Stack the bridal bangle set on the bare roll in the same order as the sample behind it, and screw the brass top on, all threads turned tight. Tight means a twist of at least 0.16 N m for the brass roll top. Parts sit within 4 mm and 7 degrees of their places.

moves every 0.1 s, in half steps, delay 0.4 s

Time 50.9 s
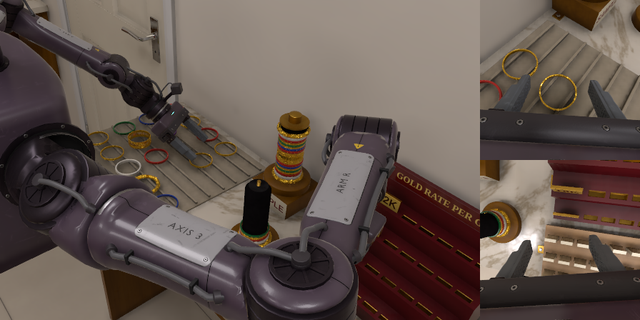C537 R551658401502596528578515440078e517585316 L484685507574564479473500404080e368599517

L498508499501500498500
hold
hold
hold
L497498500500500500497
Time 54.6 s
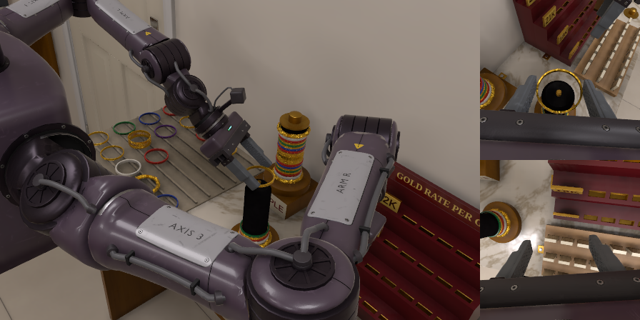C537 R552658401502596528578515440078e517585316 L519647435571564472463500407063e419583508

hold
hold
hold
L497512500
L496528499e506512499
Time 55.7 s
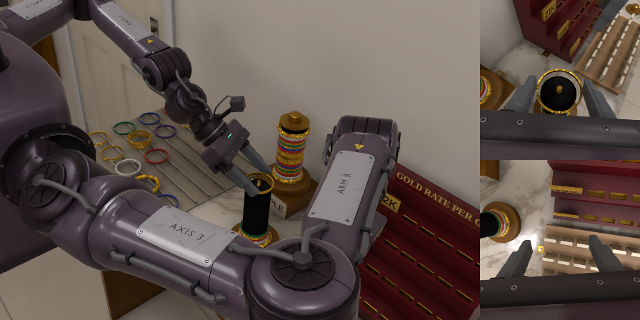C537 R552658400502596528578516440078e517585316 L519655435571564472463500407063e420587507

L496560499
L494538501501500498521
L496518502
L497504500
hold
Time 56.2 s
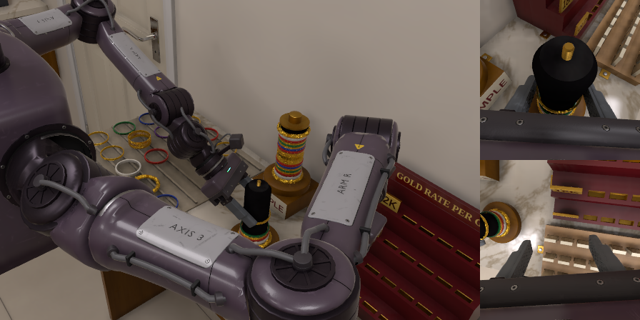C537 R552658401502596528578516440078e517585315 L519677435571565472463500407063e423600506

hold
hold
hold
hold
L482498507e494492505
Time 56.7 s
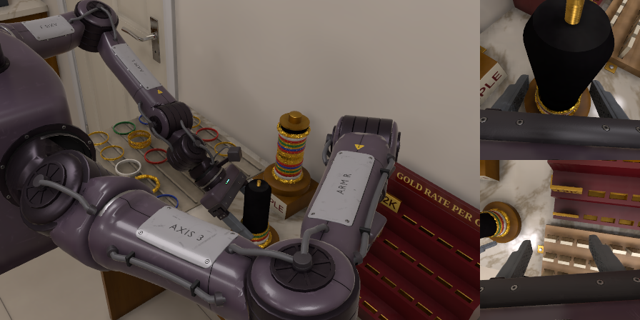C537 R552658401502596528578516440078e517585315 L519681435571564472463501407084e423602506

L463496515
L441494528
L423490537500498500497
L413490541500496500500
L411492543498494499500
L412498546500494500500
L412502546500494500500e390508521
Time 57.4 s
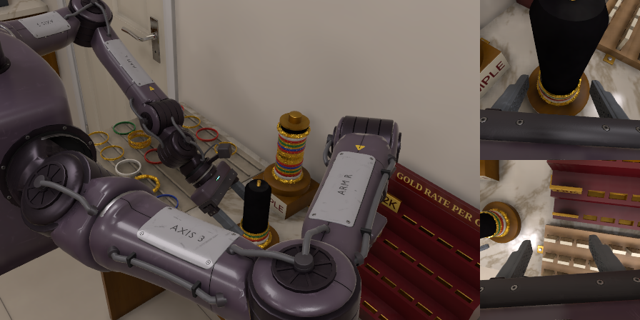C537 R552658400502596528578516440078e517585315 L510680439571564472463501407084e413599512

L413506544500492500500e379526510
L413512544499492502500e372528499
L415516545500494500500e374522486
L421520540500496500500e386516478
L438518531e416506478
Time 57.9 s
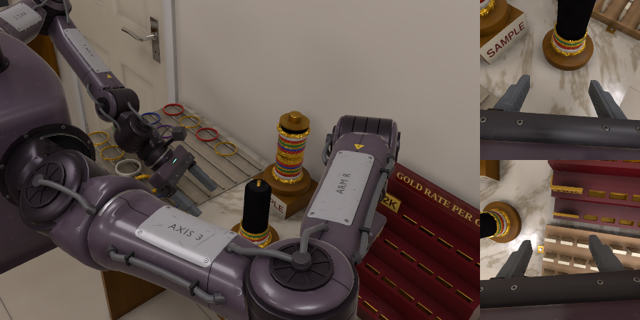C537 R552658401502596528578516440078e517584315 L486679452573564476469500405081e383601518

L460512519e448502482
L480506510e475502490
hold
hold
hold
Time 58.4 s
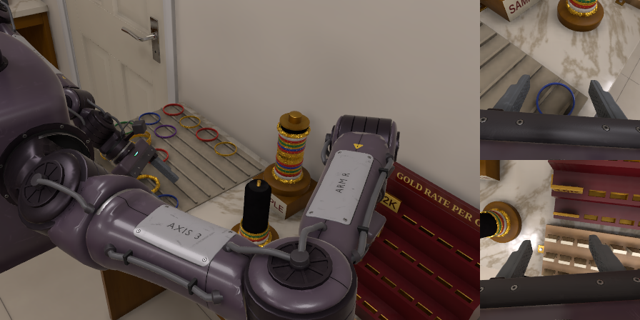C537 R551658401502596528578515440078e517584316 L466684462574564479473500404081e356604513

L505518496
L511534496
L510540497
L504536498500498500481
L500522500
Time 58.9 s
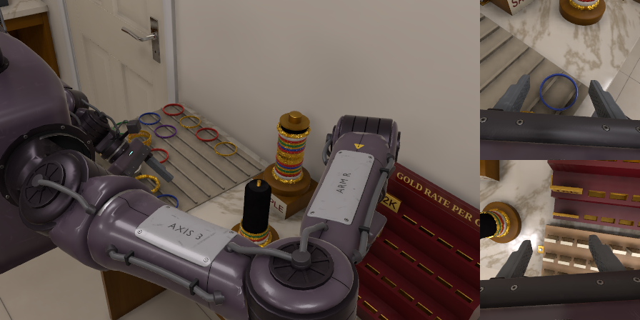C537 R552658401502596527578515440078e517585316 L465684463574564479473500404081e356605513

L497508500
hold
hold
L498498499
hold
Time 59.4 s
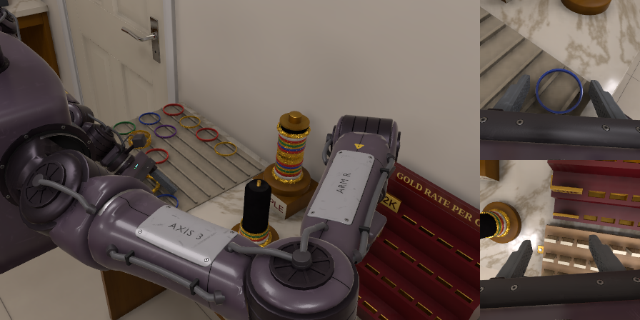C537 R552658401502596527578516440078e517585316 L467693462574564480473500404081e362609514

L498498499500500500497
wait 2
L502482501
L505460504
L515436504
L526418502501502498500
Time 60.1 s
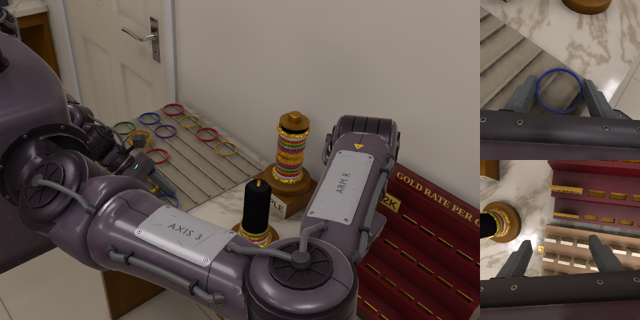C537 R552658401502596527578515440078e517585316 L467693462574565480473500404065e362609514

L538410499
L548412494500504500500e537468514
L555418487e561464516
L562422482500506500500
L568428477500506500500
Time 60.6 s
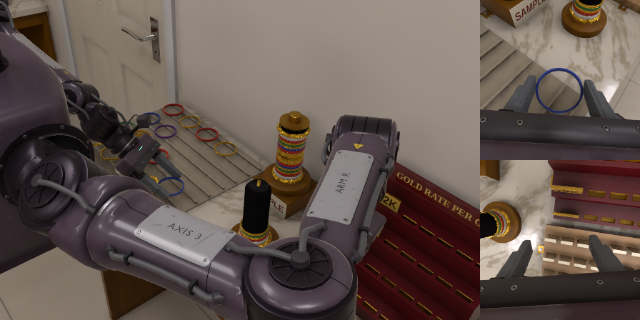C537 R551658401502596528578515440078e517585316 L473675463574564479473501404065e360603514

L574436473500506500500
L577444466498506499500
L578450461498506499500
L578460454e603470484
L579468450501504498500e604478477
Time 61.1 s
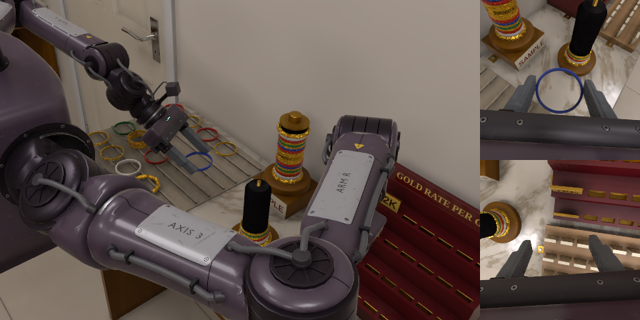C537 R552658401502596527578515440078e517585316 L491655458572565475468500405065e380594518

L571484441e599490470
L560496435500502500500
L536506444
L513510460
L500508480
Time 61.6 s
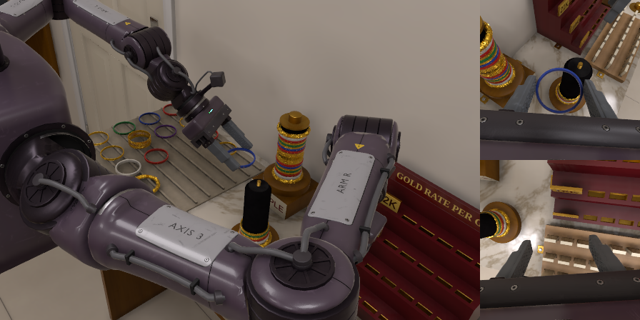C537 R552658401502596528578515440078e517584315 L513646444571564472464500407065e408588513

hold
hold
hold
L497518500
L497540500
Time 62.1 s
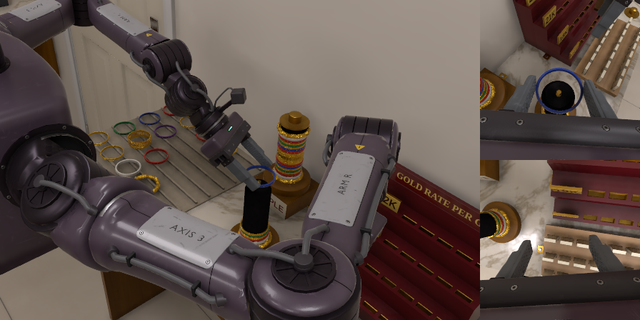C537 R552658401502596528578515440078e517585316 L519648435571564472463500407065e418589509

L497560500
L497576500
L497592500
L496598502e509550492
L496580499
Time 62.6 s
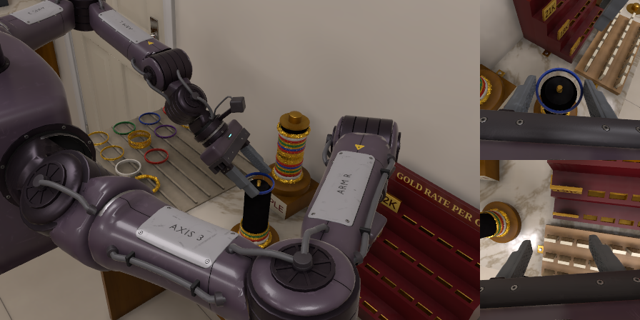C537 R552658400502596528578516440078e517585316 L519656435571565472463500407065e419593509

L496554499498500499519
L497528500
L497508500
hold
hold
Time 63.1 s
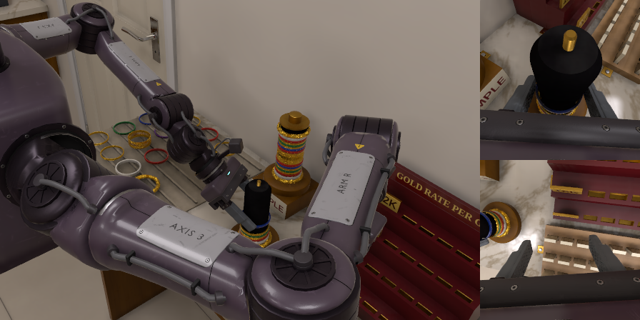C537 R552658401502596528578516440078e517585315 L519678435571564472463500407065e420605507

L497498500
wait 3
L478498508
L457498517
L434498530
L422500546
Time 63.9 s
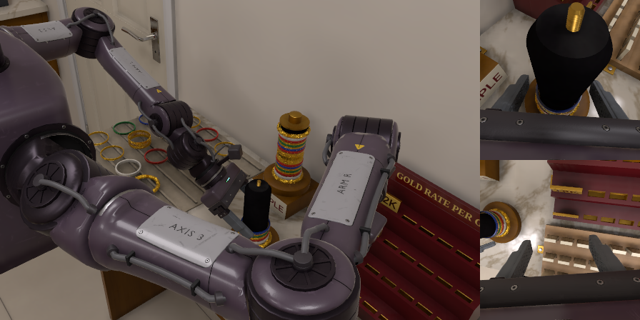C537 R552658401502596528578516440078e517585316 L519680435571564472463500407084e420606507

L436500570
L457500588e426478524
L474500599500498500500
L482500602
L482502602502496501500
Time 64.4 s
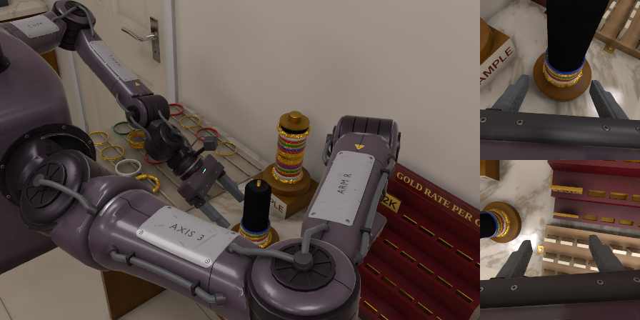C537 R551658401502596528578516440078e517585316 L503680446571564472463500407084e403604515

L482502602500496500500
L482502605500496500500
L482500605500494500500
L483502603500494500500e474490500
Re504492508 L483504603500496500500e480490503
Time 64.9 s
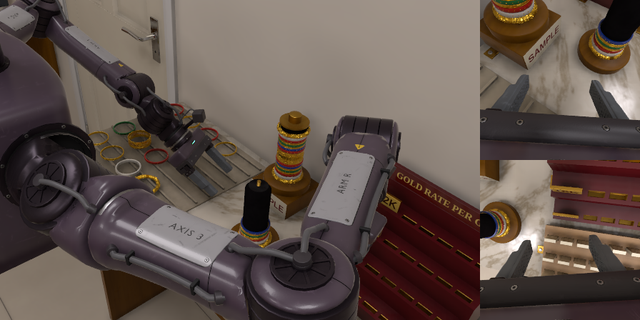C537 R552658401502596528578516440078e517585315 L498680474572564474466500406084e385600518

L482504602500496500500
L480504601500494500500
L479506603
L479506600501496498500
L477508598
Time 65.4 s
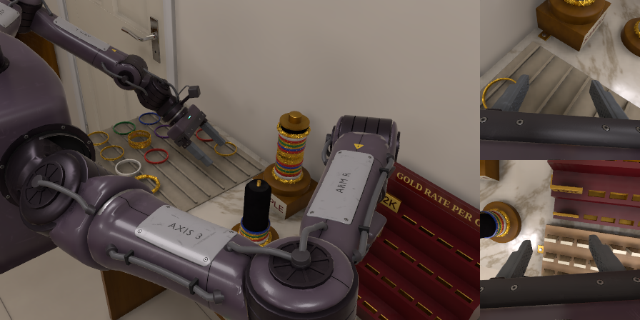C537 R552658401502596528578515440078e517584316 L493681503573564477470500405084e376598518

L476508593
L479506573
L483506548
L492502524
hold
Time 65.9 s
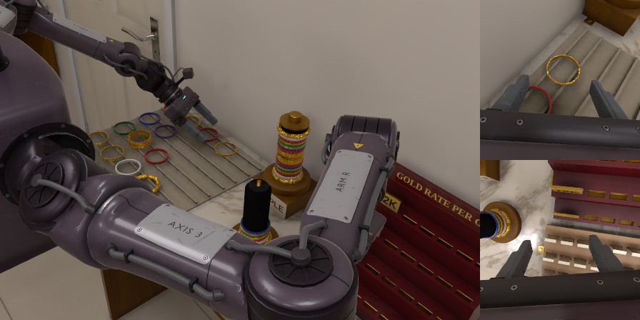C537 R551658401502596527578515440078e517584315 L488683531574564479473500404084e375599518

L498498499
hold
L498502499
L505516496
L511530496
L509538495
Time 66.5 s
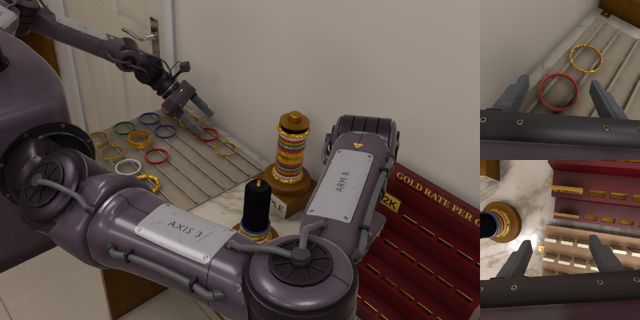C537 R551658401502596527578515440078e517584315 L486684538574564479473500404084e376600518

L505534496500500500480
L501520498
L498506499
hold
hold
